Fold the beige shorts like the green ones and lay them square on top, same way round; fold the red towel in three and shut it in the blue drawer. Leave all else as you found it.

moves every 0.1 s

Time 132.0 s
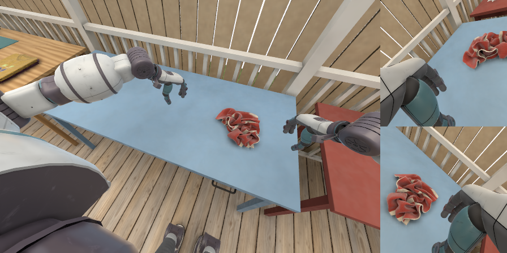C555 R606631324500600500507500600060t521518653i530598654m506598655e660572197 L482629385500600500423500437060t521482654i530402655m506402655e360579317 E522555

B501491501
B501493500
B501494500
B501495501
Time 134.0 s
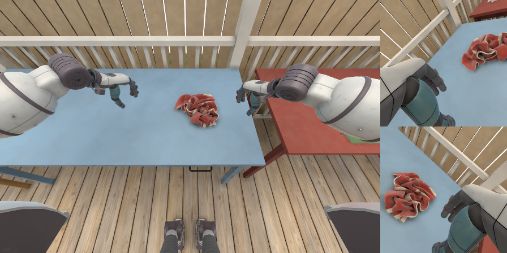C558 R565630358500600500469500595060t521518653i530598654m506598655e662571260 L426628368500600501452501412060t521482654i530402655m506402655e339579259 E500558

hold
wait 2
L509500504500502500500t500495500i500503500m500503500
L519502510500504500500t500497500i500501500m500501500
L533505517501507499500t501488498i500506499m500503499
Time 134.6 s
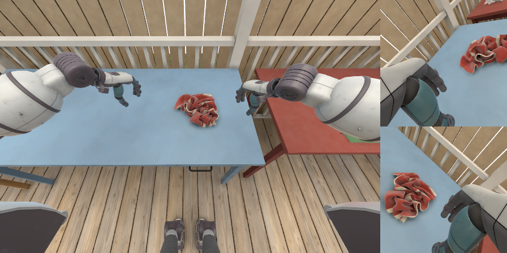C558 R565630358500600500469500595060t521518653i530598654m506598655e662571261 L431628371500600501449501414055t521479654i530404655m506403655e341581262 E500558

L542508521501510499500t500498500i500502500m500502500
L546512523501512499500t500497500i500502500m500502500
L546516523501512500500t501488498i500509499m500506499
L544520522501512499500t500502500i500501500m500501500
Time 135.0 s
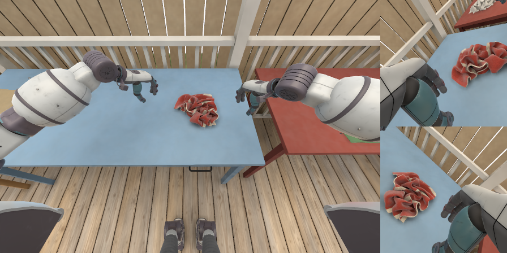C558 R564630358500600500469500595060t521518653i530598654m506598655e662571260 L450634380501600501435502424040t522470652i530410654m506408654e353593276 E500558

L542522521502512499500t500504500m500501500
L538525519502512499500
L535527517502512499500
L532528516501512499500
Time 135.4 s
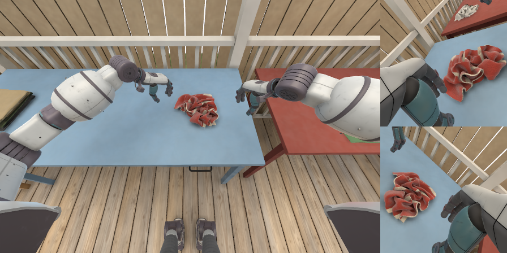C558 R564630358500600500469500595060t521518653i530598654m506598655e662571260 L465644388503600502423504436049t521477653i530407654m506407654e366601287 E500558

L530530514501511499500
L526533513501507499500
L522536510
L516531507
